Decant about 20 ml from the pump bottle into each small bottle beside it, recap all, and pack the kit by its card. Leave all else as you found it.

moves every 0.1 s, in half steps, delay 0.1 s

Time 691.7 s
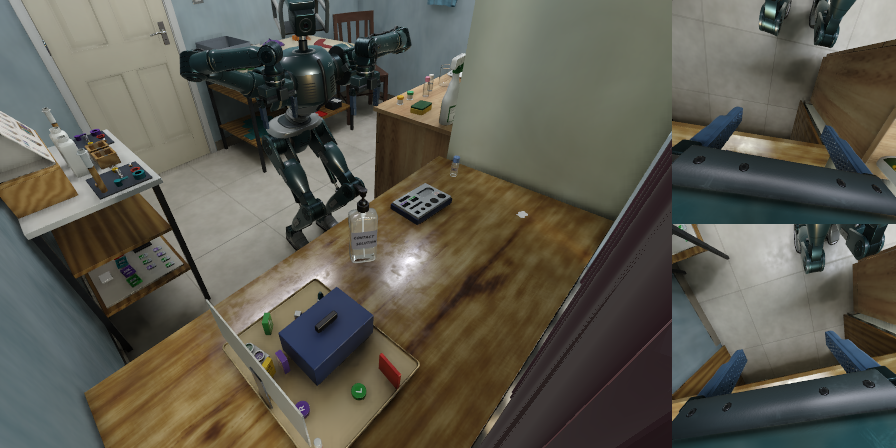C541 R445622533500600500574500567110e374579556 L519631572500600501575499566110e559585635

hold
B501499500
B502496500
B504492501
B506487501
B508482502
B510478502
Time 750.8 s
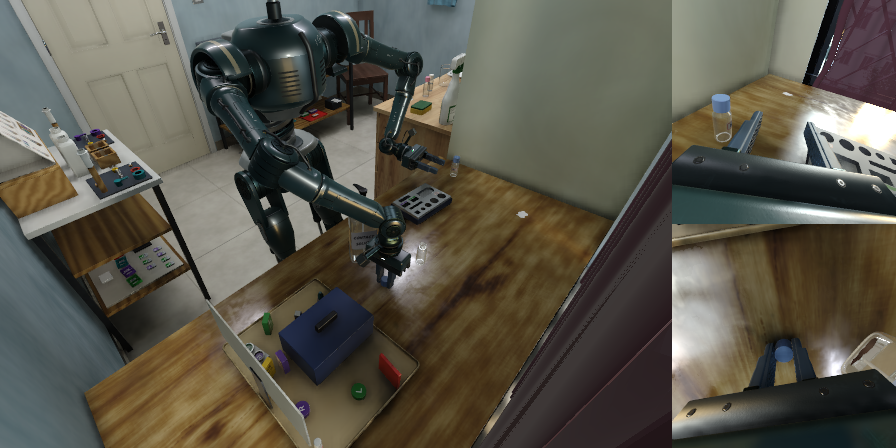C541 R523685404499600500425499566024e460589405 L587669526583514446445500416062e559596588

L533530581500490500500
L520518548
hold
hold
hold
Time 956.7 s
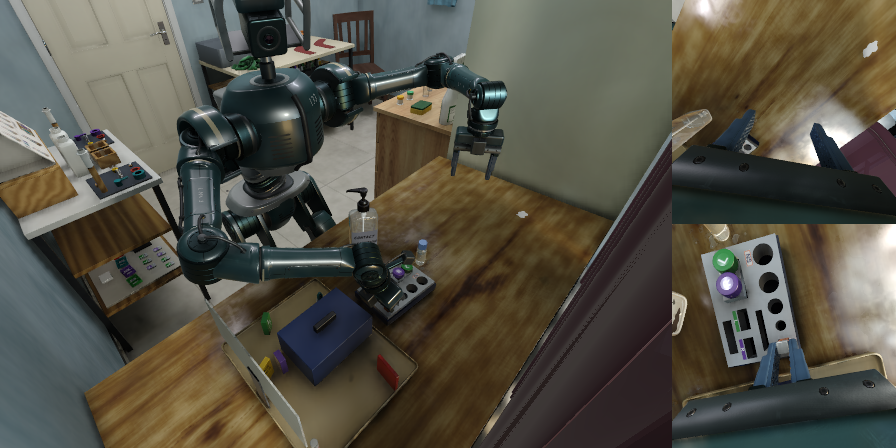C541 R521674378527594522563500422015e432608358 L582632449500600500595500470077e572584523

R500500500500502500510
R500500500500502500506
R498498499500500500500
R496476499
R491442495500500500506
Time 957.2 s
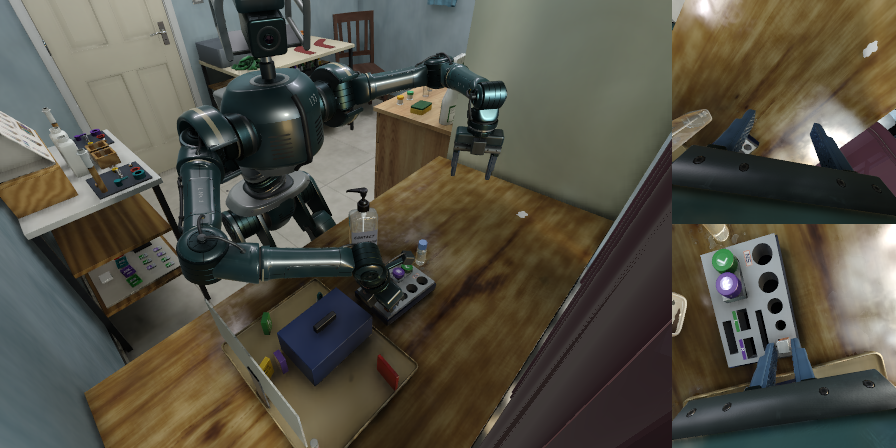C541 R520672377527594522562500422021e432607358 L582632449500600500595500470077e572584523

R465432480496500505500
R429446462492500510510
R403462450491500514500e424460486
R393468444490500515505
R391472443489500517500
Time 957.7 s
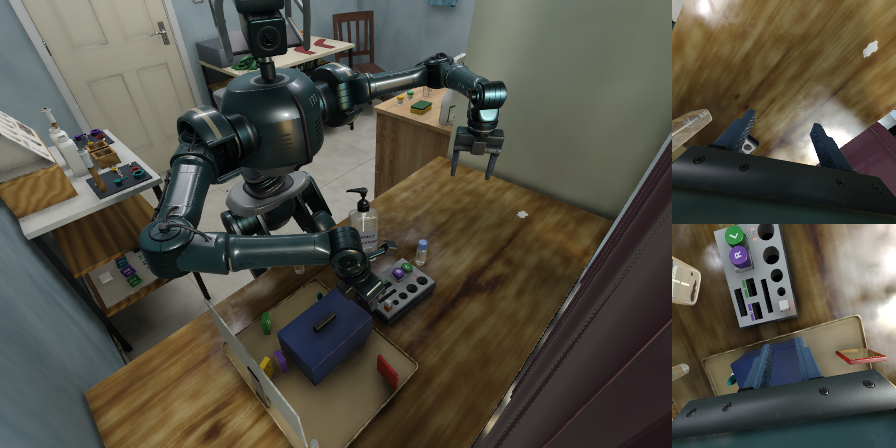C541 R499658366518597514562500422036e417597355 L582632449500600500595500470077e572584523

R391472443488500515505
R391472443488498515500
R393472444490498515506
R393474444489500517500
R393478444487500517500
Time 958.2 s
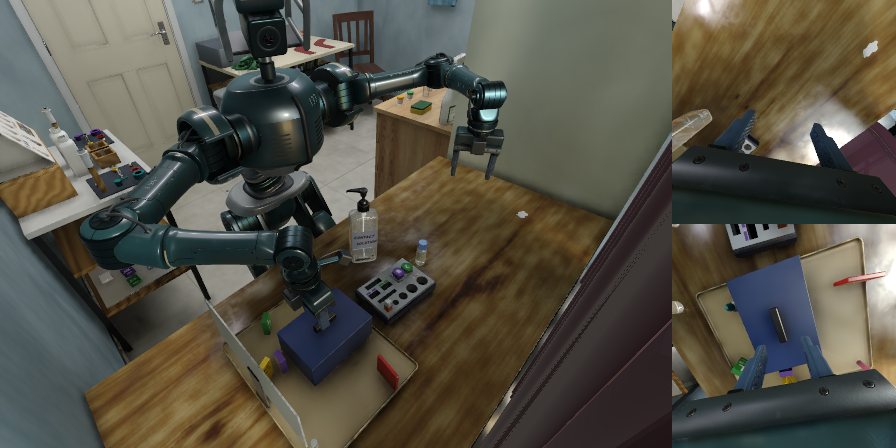C541 R474652353506600504562500422047e395593357 L582632449500600500595500470077e572584523

R418510458491500514500
R448552474
R470576482499500504500e488514504
R477570481e495510502
R484546485
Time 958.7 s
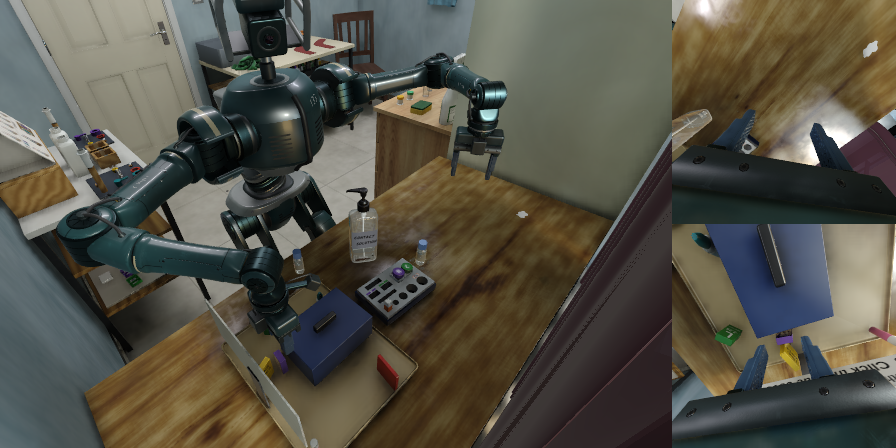C541 R459664345500600500562500422047e387595359 L582632449500600500595500470077e572584523

hold
hold
hold
R498512499500502500497
R494526500500504500496
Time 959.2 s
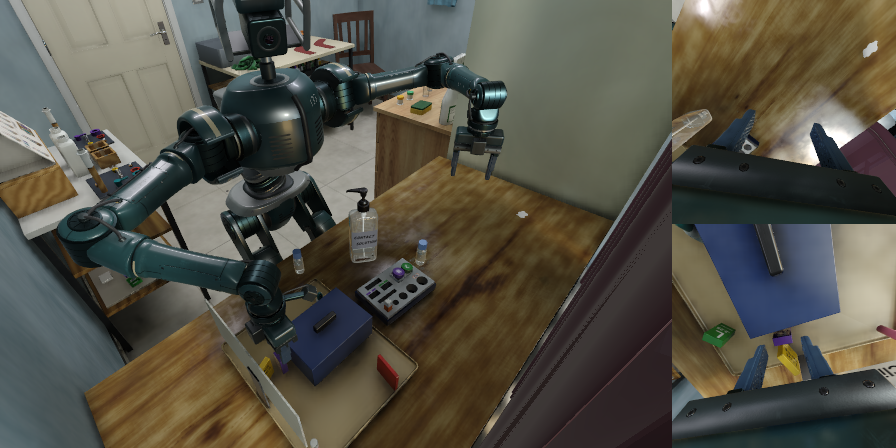C541 R459666344500600500562500422047e387595360 L582632449500600500595500470077e572584523

R493542502
R497546503500502500497
R499532502
R500512500500500500497
hold
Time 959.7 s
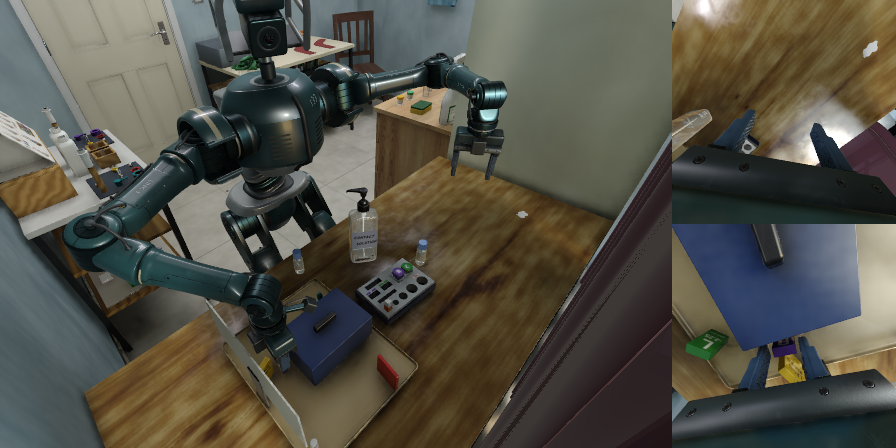C541 R458675345500600500561500421037e388598360 L582632449500600500595500470077e572584523

R500500500500500500497
hold
R500500500500500500497
hold
R500500500500500500497
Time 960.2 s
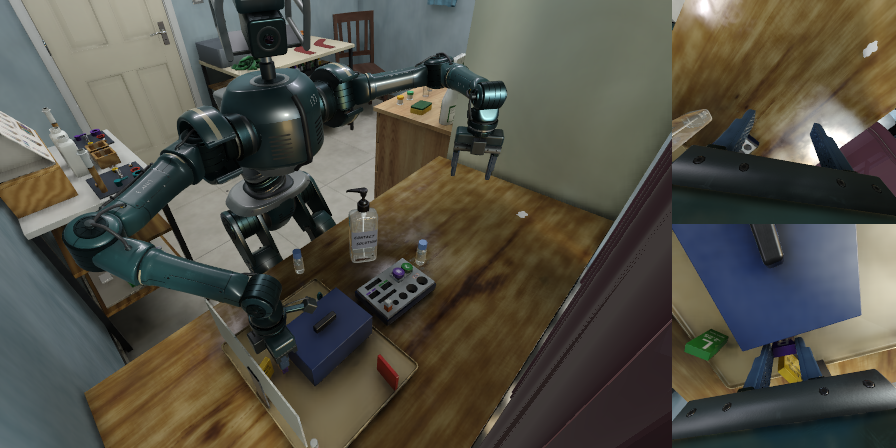C541 R458675345500600500561500421031e388598360 L582632449500600500595500470077e572584523

hold
hold
hold
R502478501
R505454504
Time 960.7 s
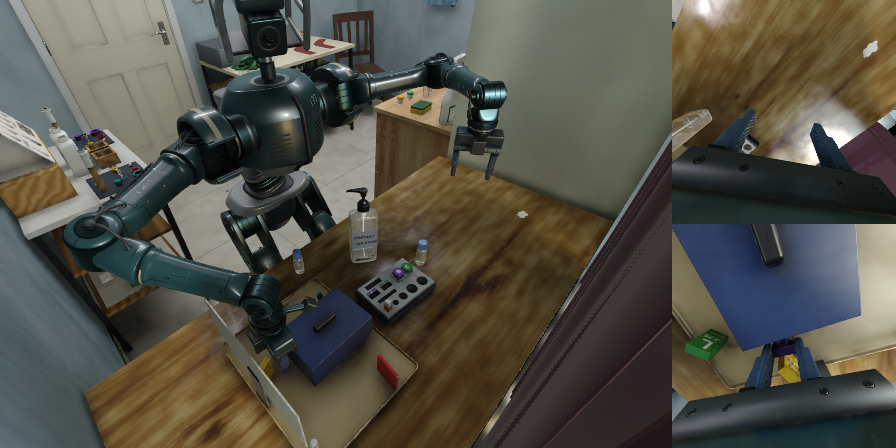C541 R458673345500600500561500421029e387598360 L582632449500600500595500470077e572584523

R510422506
R511404511
R513392511
R518400515500506500500
R545436534500532500500e537476488
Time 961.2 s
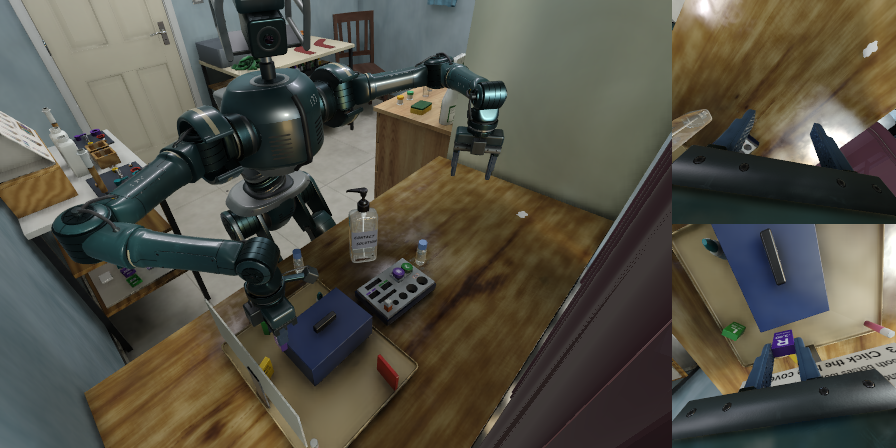C541 R461649347500600499560499420029e387592360 L582632449500600500595500470077e572584523

R574476558500562500500e570480480
R591500571499578502500
R594508574500582500500
R596508575500582500500
R594508574500580500500
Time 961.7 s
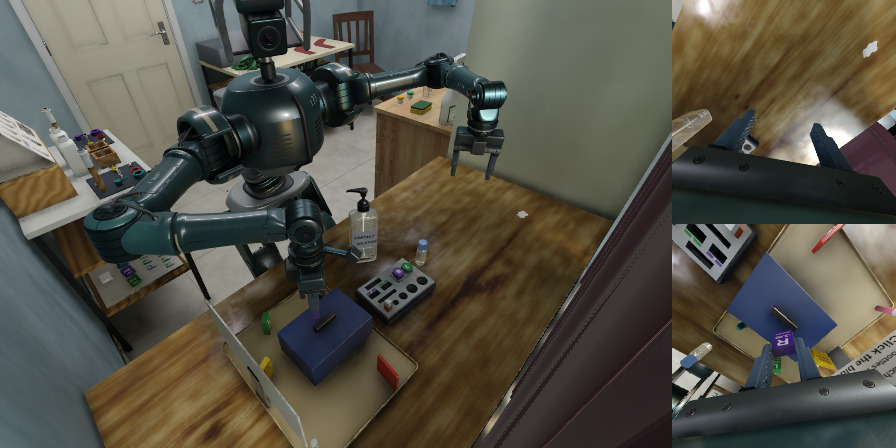C541 R483647365500600500500500400029e409589355 L582632449500600500595500470077e572584523

R596506575498582499500
R594508574499582497500e607494511
R596510575499584497500
R589518568499580497500
R567540554498560499500
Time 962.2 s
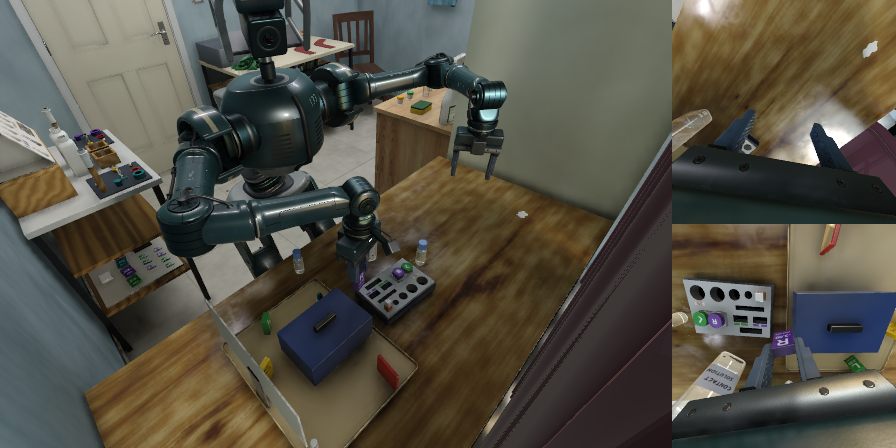C541 R508650384500600500433500426029e437589358 L582632449500600500595500470077e572584523

R544564536500536500500
R521576517501516498500
R505572504
R498544499
R498518499500500500500
